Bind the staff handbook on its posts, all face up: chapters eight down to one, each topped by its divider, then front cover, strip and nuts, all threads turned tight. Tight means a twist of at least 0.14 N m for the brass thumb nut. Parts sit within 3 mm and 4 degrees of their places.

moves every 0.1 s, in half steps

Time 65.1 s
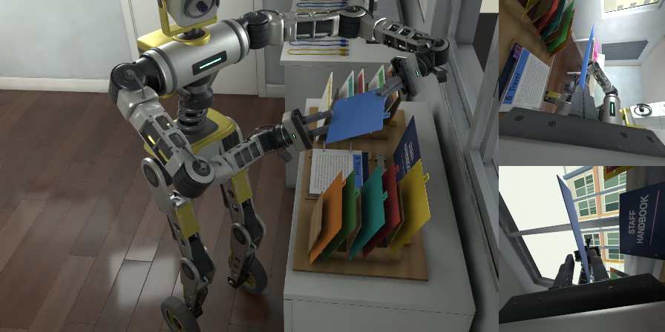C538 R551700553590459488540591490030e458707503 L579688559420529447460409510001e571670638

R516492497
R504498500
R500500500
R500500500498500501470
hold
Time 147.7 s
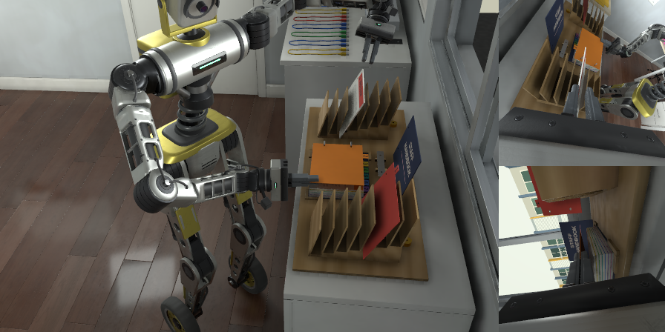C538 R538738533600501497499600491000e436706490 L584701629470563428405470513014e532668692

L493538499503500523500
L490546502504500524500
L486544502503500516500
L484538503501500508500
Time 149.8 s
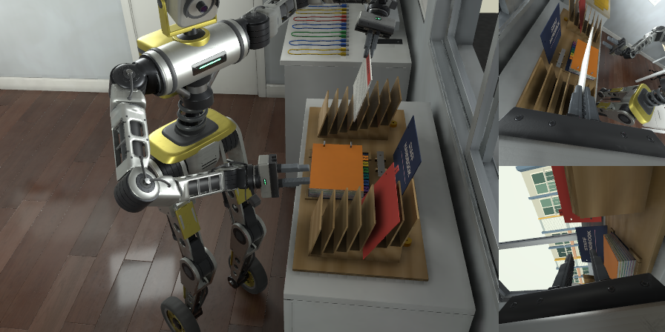C538 R531724526600491495508599491031e428699484 L583689618473564428404474513003e535667691

R521424513500508465500e529518516 L509430426
R521426513501508462500e534520518 L509436426499500503500
R518436512503506466500 L506454430500500511500
R515452509502504475500 L499480433502502519500
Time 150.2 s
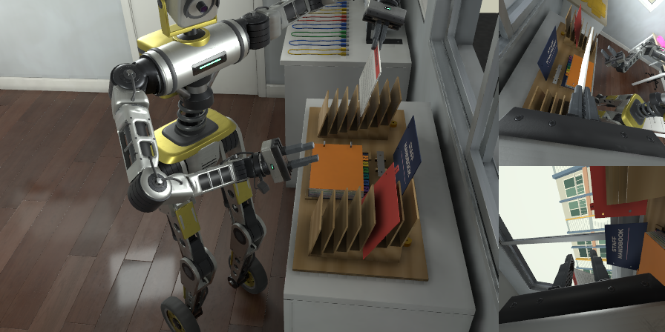C538 R536708529593466489533594491031e435703488 L584676602470563429405470513003e547666682

R509470505500502485500 L494502437505504526500
L492516438506504533500
R500498500 L493522440506504534500
L491524440507502536500
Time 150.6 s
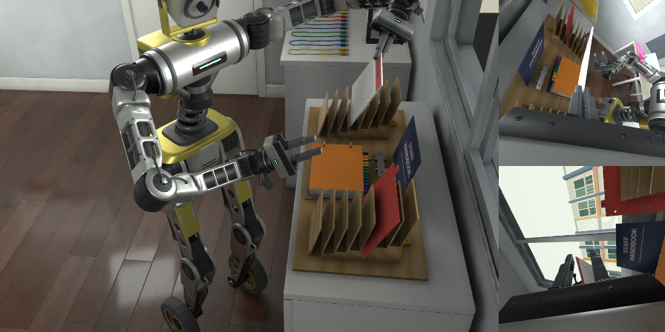C538 R537704529591459489540591490031e436704489 L583678588454558433415448514003e557667671

L491522440505502535500
L493522440505504535500
L493522440506504534500
L493522440506504534500
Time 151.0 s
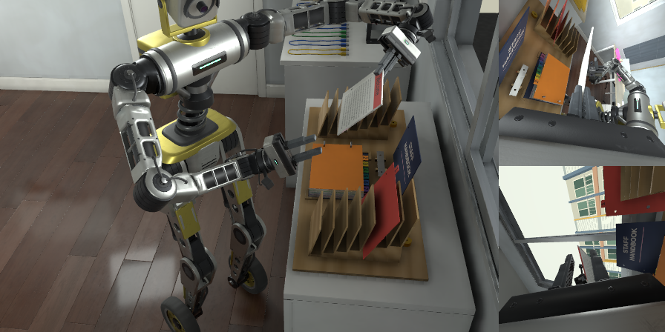C538 R537704529591460489540591490031e436704489 L581683576439547436431429513003e564669659

L493522440506504534500e527508438
L494520442506504534500
L494516448505502531500
L496514460504502524500
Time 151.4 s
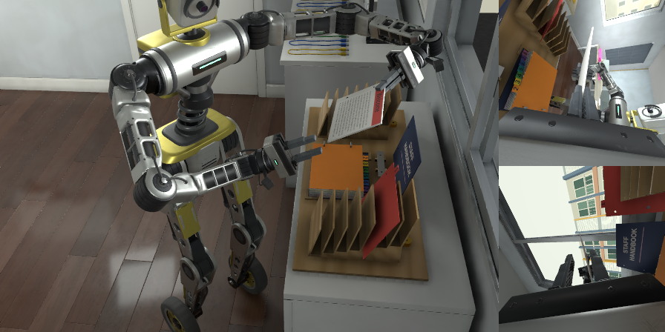C538 R537704529591460489539591490031e436704489 L580688561426531441455411511003e569672645

L497506477504500514500
L499502492
hold
L500500500498500501500
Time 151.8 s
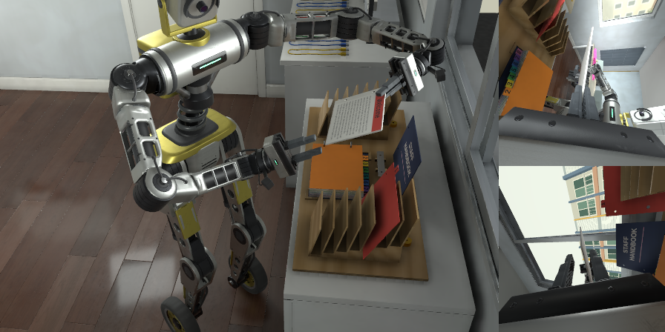C538 R537704529591460489539591490031e436704489 L579689558424527441460409509003e570673642

hold
hold
R521490497
R541482495
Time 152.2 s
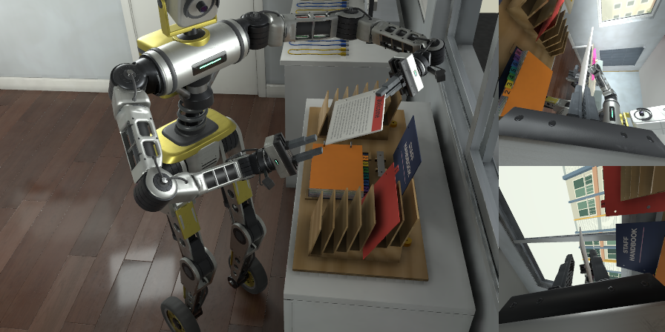C538 R539703529591460489540591490031e438704489 L579689558424527441460409510003e570673642

R548480494
R541482495
R524488496
hold
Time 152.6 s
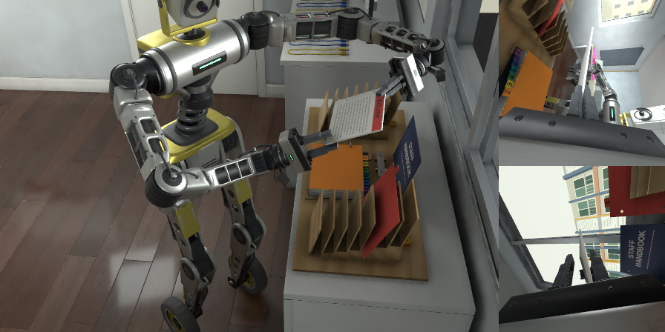C538 R547699528591459489540591490031e443702491 L579689558424527441460409510003e570673642

hold
R498500501500500500470
hold
hold
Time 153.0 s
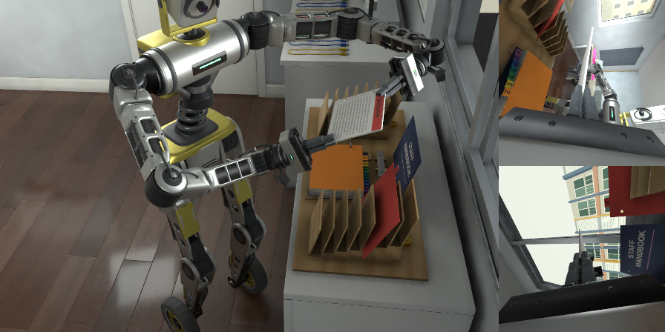C538 R547699528591460489540591490003e443702491 L579689558424527441460409510003e570673642

R500500500
L500500500500500500514
hold
hold
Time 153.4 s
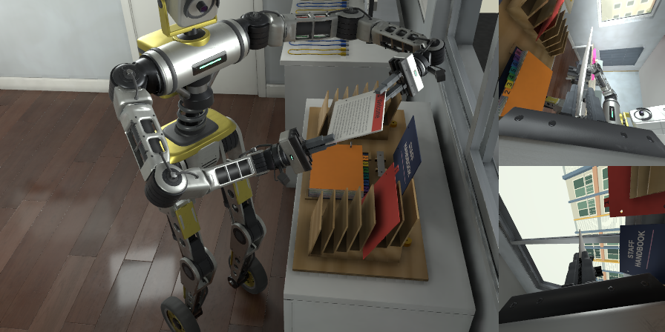C538 R547700528591460489539591490003e443702491 L579689558424527441460409510017e570673642

hold
R498500501 L503500501
R488510503501500502500e497498497 L514494511
R478526505501500506500 L527490525501502497500
R477544503500498515500 L528488538501502493500
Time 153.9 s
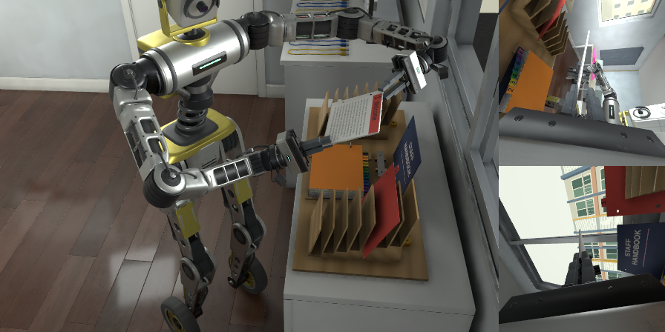C538 R545701528591461489538592490003e442702490 L582688560424527441460409510017e570673641

R481562502500496524500 L519486548501502487500
R484564503500494529500 L499492553504504479500
R485566505500492530500e482488488 L480496555505506472500
R484566503500492530500e486486489 L473498553504508470500
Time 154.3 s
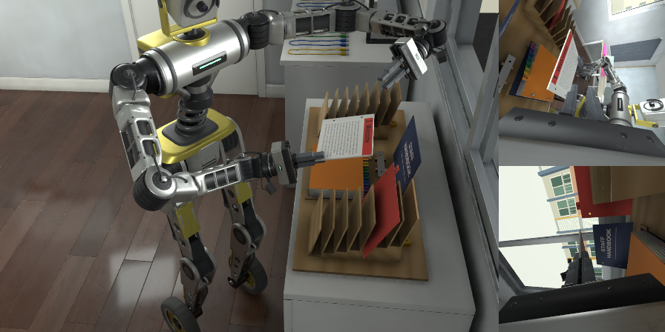C538 R541716529598482493517598491003e436701488 L583686572427540445447416509017e568670650

R486562502500494529500e487490490 L473498553503508468500
R489550500499496522500e490494493 L473498553505508467500
R492534501500498515500e496494495 L473496553506506469500
R495516502 L475496553504506470500
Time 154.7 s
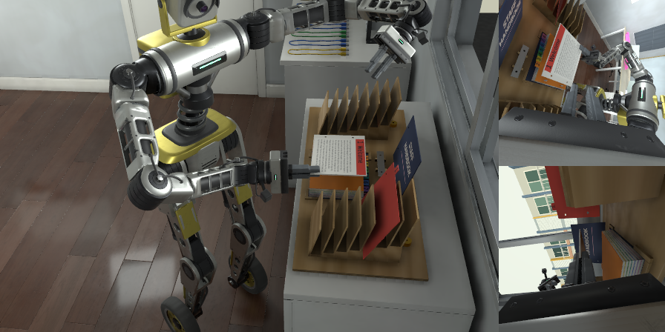C538 R538728529600500496500600491003e435700486 L577685584437559450428431510017e562667663

R498502501501500502500 L476498550503506472500
R500500500 L482498539504506479500
L487498525504504485500
L494500511501502493500
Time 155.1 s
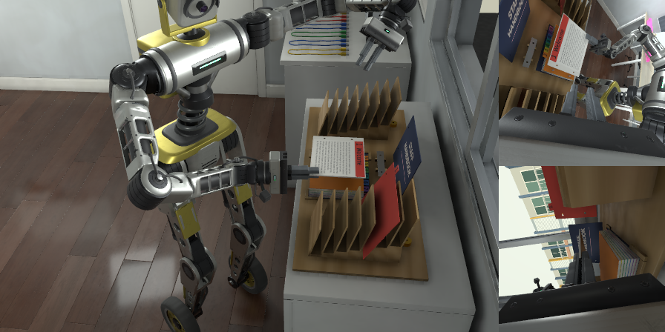C538 R538728530600501497499600491003e434700486 L573685593447571454417445511017e557666671

hold
L500500500
hold
R501500502 L500500496500500500497
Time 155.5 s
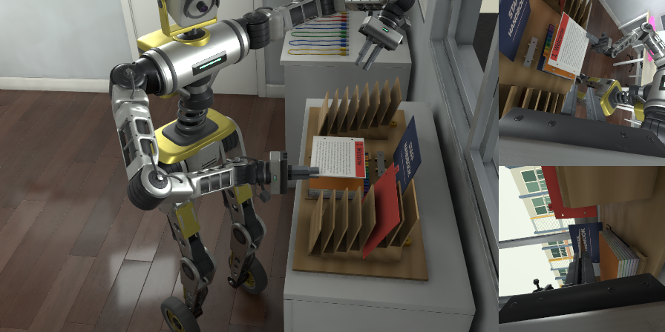C538 R538728530600501497499600491003e434700486 L572685593447571454417445511017e557666671

R502508514 L503502477497500497500
R502516525 L505506452494498496500
R500522520 L508510424490496493500
R500522509 L511512406488494492500
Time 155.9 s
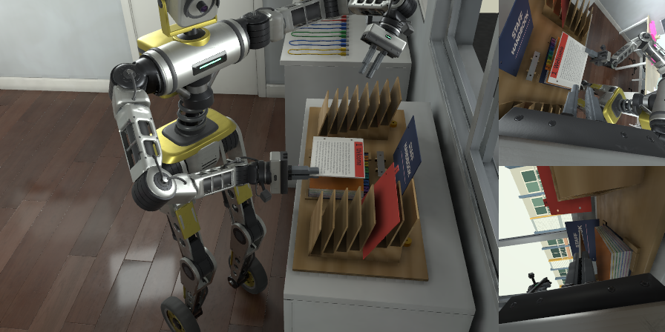C538 R538732533600501496499600491003e436703488 L574686581451570449415449513014e560666667

R501522502 L511512397486494493500
R500522500 L512512394485494491500
R500522500 L512512394487494490500
R500520500 L513512396487494490500e525502439
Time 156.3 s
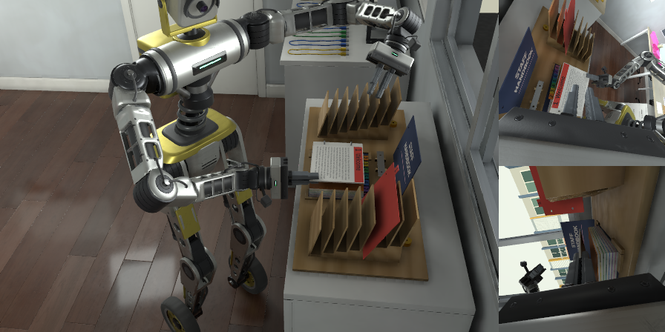C538 R538737534600501496499600491003e436706490 L576689557457568440411456514014e567668654

R500510500 L513512396485494491500e523502438
L513510396485494491500e520502436
L515512395485492491500
R500500500 L514510393485492491500
